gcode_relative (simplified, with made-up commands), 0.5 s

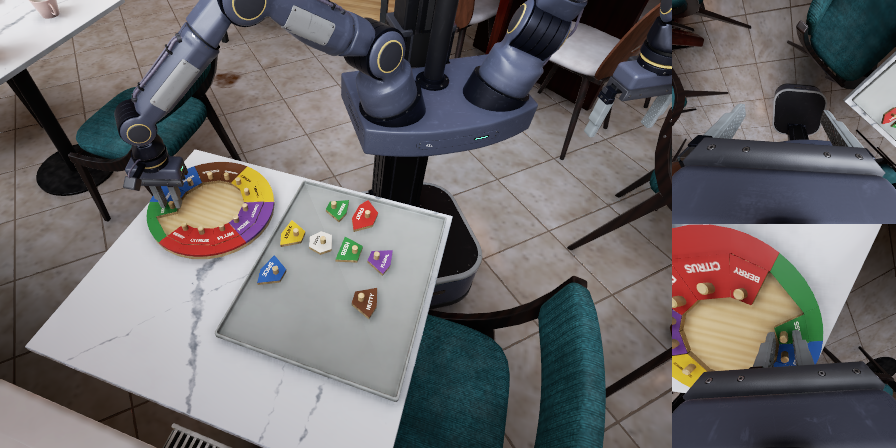R 194 -710 790, 0 0 -100, -25 -97 0, 24. L 418 170 1025, 0 0 -100, 0 -100 0, 110. Base. Camera 944 -489 1532, -62 14 -77, 22 98 0

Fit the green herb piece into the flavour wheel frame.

T1 G91 G1 X29.2 Y52.7 Z20.0 A0.1 B0.1 C-3.3 S32.1
